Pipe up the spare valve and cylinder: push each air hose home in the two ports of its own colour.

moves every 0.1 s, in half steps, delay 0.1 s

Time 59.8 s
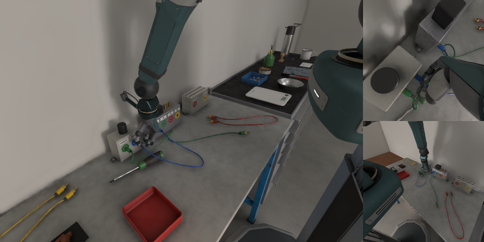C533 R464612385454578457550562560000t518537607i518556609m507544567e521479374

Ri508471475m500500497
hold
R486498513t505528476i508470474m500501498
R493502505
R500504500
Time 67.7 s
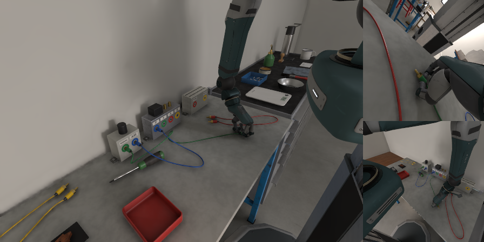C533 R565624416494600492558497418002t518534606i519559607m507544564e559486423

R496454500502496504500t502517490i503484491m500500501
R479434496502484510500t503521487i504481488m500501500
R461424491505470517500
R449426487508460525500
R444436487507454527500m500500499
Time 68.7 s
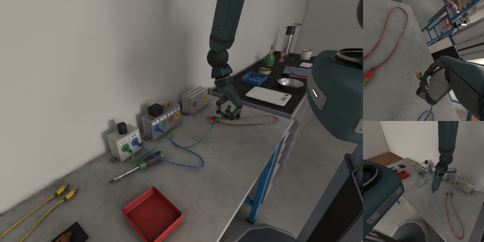C533 R541599411463592489590533470000t518536605i519558607m507545563e550455402

R432500490512446528500
R430504489512444528500
R428506490513444525500
R428512490513446525500
R428520490515446524500
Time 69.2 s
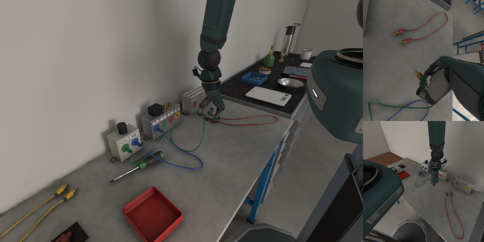C533 R520600407450583475581555520000t518536605i519558607m507545563e543456394

R429532492516448521500
R430540493515452520500
R429542507513462516500
R432538519510474513500
R443530529505486507500
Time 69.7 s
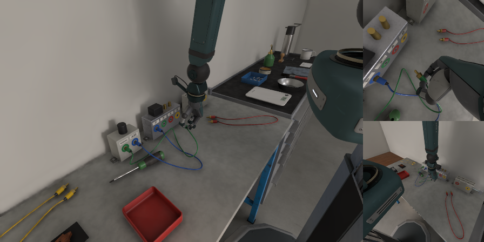C533 R501609406449578463553562558000t518536605i519558607m507545563e534467392

R457520532
R476510521
R492502508501502502500
hold
hold
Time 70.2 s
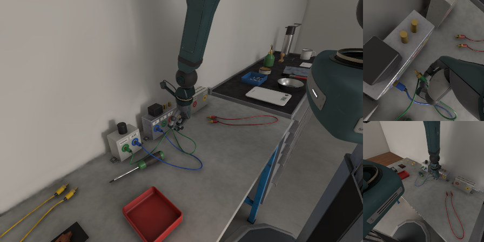C533 R493612411449578463550562561000t518536605i519558607m507545563e533471393

hold
R499500503498492494500
R497500503495482489500
R496502506492472486500
R493502509490468482500
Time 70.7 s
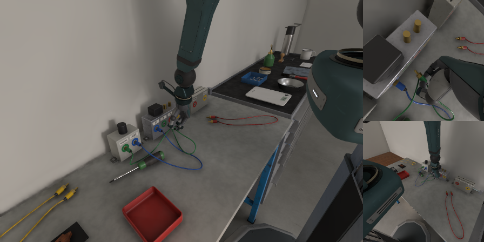C533 R493613411457579457548561564000t518536605i519558607m507545563e533473394

R490502511493480488500
R488500512
R487500510500498500500
R487500510
R487500510t504520489i504481488
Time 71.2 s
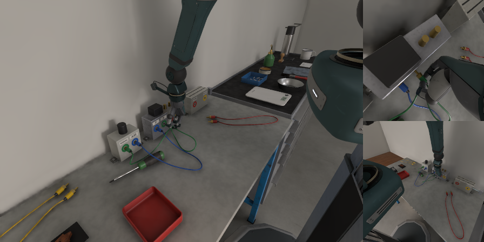C533 R491613414468580449543560567000t518536605i519558607m507545563e532476395

R489500509
R494500507
hold
hold
hold
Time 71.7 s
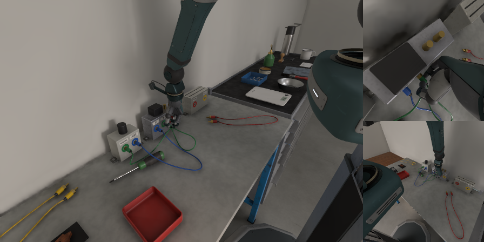C533 R489613415468580449544560567001t517536605i519558607m507545563e532477396

R492498506t505525483i505477482
R486498508t506526482i506476481
R485498511t506527481i506475480
R481496512t506527482
hold
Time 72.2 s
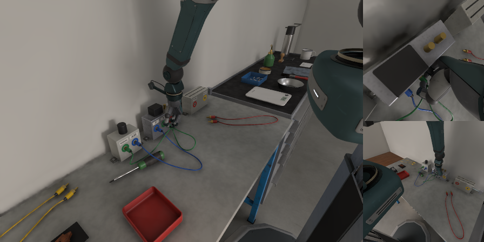C533 R488613416469580449544560567000t516536605i518558607m507545563e532478396

hold
R490498507t506521487i505479486
R493498505t502507496i502492496
R495498504t500499500i500501500
R498500501500500500500t500497501i500502500
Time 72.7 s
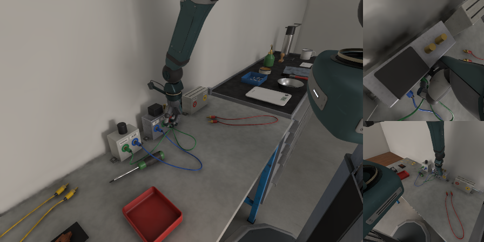C533 R488613416468580449544560567001t516536606i519559608m507545563e532478396

R504498498502508504500t500497501i499502499
R510496493505516507500
R516496491506522508500t500499499
R518498490506524508500t500500499
R510498493503516507500i500501500m500500501
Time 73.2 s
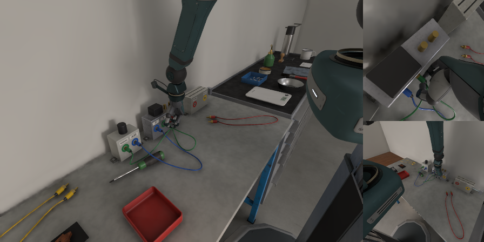C533 R490612415458579456549560563006t515532606i518561607m507545563e533474395

Rt501500500m500499505
R500500500500500500500t502499501m500498507
Rm500499507
Rt501504501i500496501m499500507
hold
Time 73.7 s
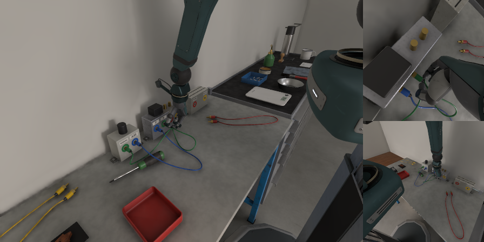C533 R490612415454579459551561561006t517532606i518562607m507543570e533473395

R501500502t500504500i500495500
Rt500502500i501494500
Rt500500499
Rt501501498i501496498
Rt501510493i502489492m500500498
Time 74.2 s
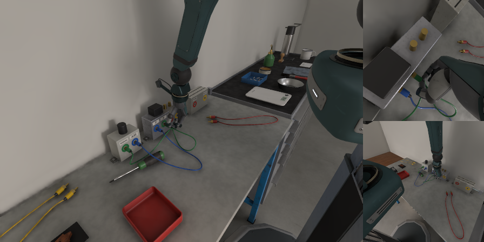C533 R491612415454579459551561561000t517535607i519556609m506543574e533473395

Rt503518488i504483487m500500497
R498500501t503523484i505480484m500500497
Rt504525482i506478482m500500497
Rt504526480i506477480m500500497
Rt504528478i506474479m500500497
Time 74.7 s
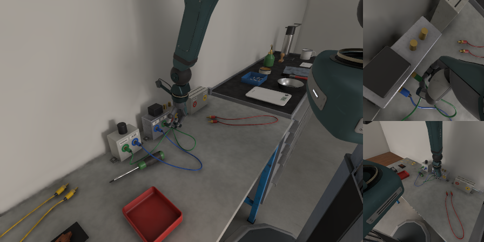C533 R491612415454579459550561561000t518536606i519555608m506543570e533473395

R497500503t505529478m500500497
R495498504t505529477m500500497
R492498506t505530476i507474477m500500497
R487496510
R484494513i507474477m500501498
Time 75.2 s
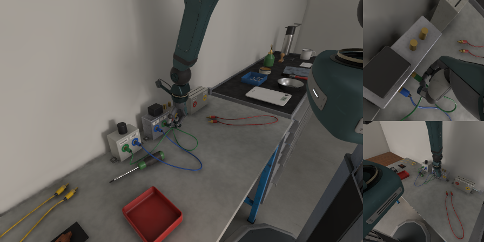C533 R491613415455579459551561561000t517539606i519553608m506543565e533474395

R479492516
R476492519
R472492521
R471492523
Rt506528476i507472475m500501499
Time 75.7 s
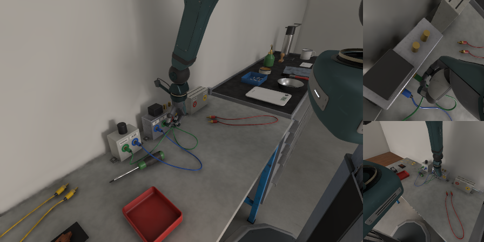C533 R489612415455579458552561560000t517539607i519554608m506544564e533474395

R479492518
R486494513
R494498507
R501500502
R506502498
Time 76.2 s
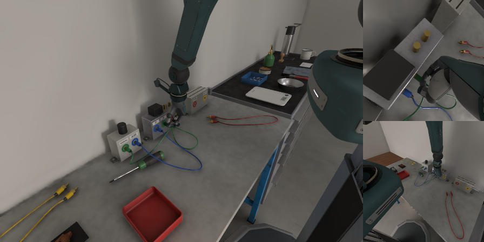C533 R489612415454579459551561561000t517539607i519554609m506545563e533474395

R506502498
hold
hold
hold
R505500496t505526479i506475478m500499501
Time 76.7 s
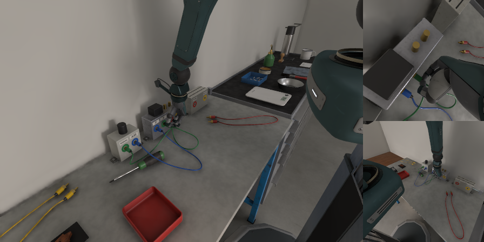C533 R490612415454579459551561561000t517540607i519554609m506545563e533474395

Rt503515490i503487489m500499504
Rt501499497i500503497m500499508
Rt501491500i499509499m500499509
Rt500490501i499510500
Rt499491501i499508501m500499503
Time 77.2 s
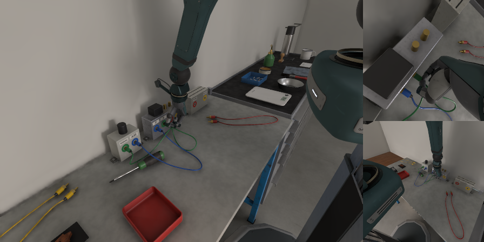C533 R490612415454579459551561561002t518535606i518559607m506543572e533473395

Rt499497500i499502501m500500502
Rt500501499
R500500500t500502500i500499500
hold
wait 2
R511480510500502500500t500498500i500502500
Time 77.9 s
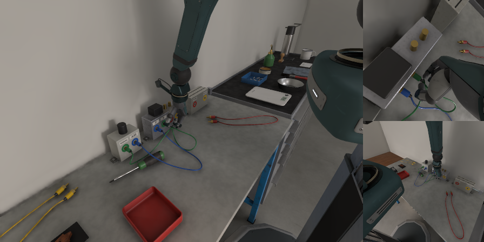C533 R490612415454579459551561561007t518531607i518564608m506543574e533473395

R526460519500504500500
R547444517503500503500
R562444512507490506500
R566462517512476508500
R564486527519466509500
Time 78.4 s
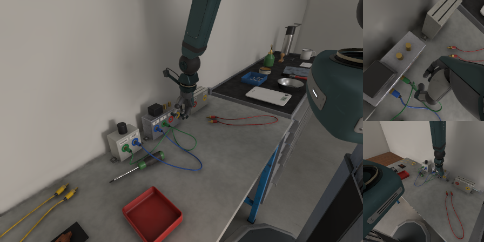C533 R501601419453579460546560565010t518529607i518566608m506543574e542460397

R562498532524460509500
R563500534527458506500
R563498534528456503500
R562498532530458500500
R564500531532458499500
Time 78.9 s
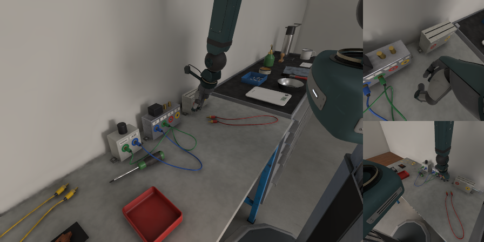C533 R518600427464586464513543589010t518529607i518566608m506543574e552458405

R564504531535460496500
R564512531535460491500
R561520530536462489500
R558538527536464487500
R554550525533468486500
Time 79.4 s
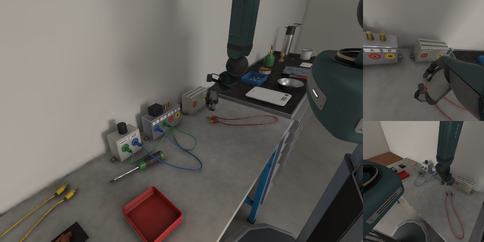C533 R535604436480597483479512597010t518529607i518566608m506543574e559464414

R545550520527476486500
R534540514521482489500
R518522507
R506508504504498498500
hold
